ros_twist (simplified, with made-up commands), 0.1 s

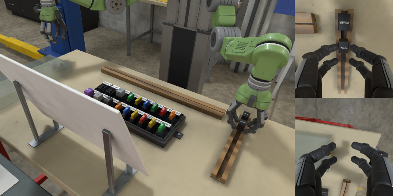R 415 -450 117, 0 0 -100, -99 -17 0, 32, tips 18 -24 146, 18 24 146, -18 24 146, -18 -24 146. L 428 444 51, 0 0 -100, 1 100 0, 25, tips 18 21 146, 18 -20 147, -18 -20 146, -18 20 147. Base. Camera 1042 455 530, -69 -42 -59, -54 84 4

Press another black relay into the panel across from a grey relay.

right_twist: {linear: {x: 0.000, y: 0.000, z: 0.000}, angular: {x: 0.00, y: 0.00, z: 0.00}}
right_gripper: {position: 0.033}
right_thumb: {thumb_x: 0.000, thumb_y: 0.000, thumb_z: 0.000}
right_index: {index_x: 0.000, index_y: 0.000, index_z: 0.000}
right_middle: {middle_x: 0.000, middle_y: 0.000, middle_z: 0.000}
right_ring: {ring_x: 0.000, ring_y: 0.000, ring_z: 0.000}
left_twist: {linear: {x: 0.001, y: -0.001, z: -0.003}, angular: {x: 0.00, y: 0.00, z: 0.00}}
left_gripper: {position: 0.017}
left_thumb: {thumb_x: -0.003, thumb_y: -0.015, thumb_z: 0.000}
left_index: {index_x: 0.000, index_y: 0.017, index_z: 0.000}
left_middle: {middle_x: 0.000, middle_y: 0.018, middle_z: 0.000}
left_ring: {ring_x: 0.000, ring_y: -0.017, ring_z: 0.000}
cmd_vel: {linear: {x: 0.000, y: 0.000}, angular: {z: 0.00}}
